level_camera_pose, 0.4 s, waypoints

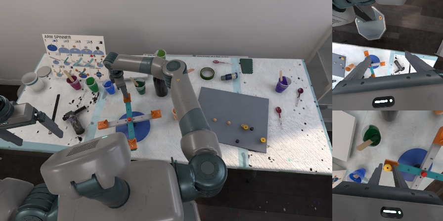R -308 967 709, 0 100 0, 30 0 -95, 38. L -473 614 277, 0 100 0, -98 0 -18, 128. Base. Camera 1098, -6 86 51, 100 7 0
R423742427500600500530500405038 L382653319500600500402500482128 B500500500

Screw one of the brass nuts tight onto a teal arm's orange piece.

R423742427500600500598500481038
